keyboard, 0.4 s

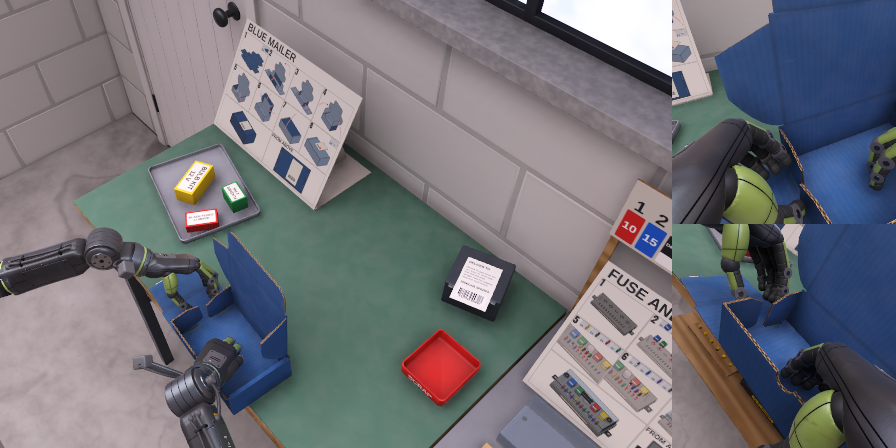R -249 1144 567, -19 97 13, 37 -5 93, 75, tips 15 2 125, 21 92 126, 4 91 125, -13 93 122, -28 94 108. L -282 1114 710, 39 84 -39, -82 12 -55, 37, tips 15 -21 124, 21 -73 125, 4 -73 125, -13 -73 122, -27 -75 109. Base. Camera 2012, 0 77 64, 100 0 0

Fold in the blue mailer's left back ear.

R> z9 middle 1 2 0 L> d34 f4 s22 i9 q11 l6 x1 index 0 1 0
